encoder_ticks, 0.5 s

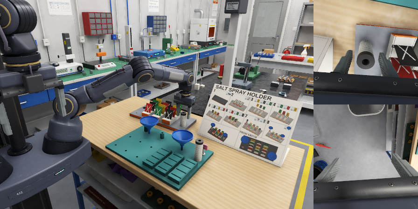R joints -44 19 -3 80 -14 94 41, 376 -29 381, 0 0 -100, 0 100 0, 110. L joints 39 51 -60 53 39 74 13, 301 731 90, -1 0 -100, -100 -9 1, 56. Torso joints 578. Base. Camera 869 -176 601, -60 70 -39, 76 65 0
1547,2269,2010,2962,1889,3113,2520,110,2497,2629,1370,2649,2496,2886,2191,56,578,0,0,2048

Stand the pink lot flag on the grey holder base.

1548,2269,2010,2961,1889,3113,2520,110,2398,2579,1339,2647,2451,2945,2254,52,578,0,0,2048
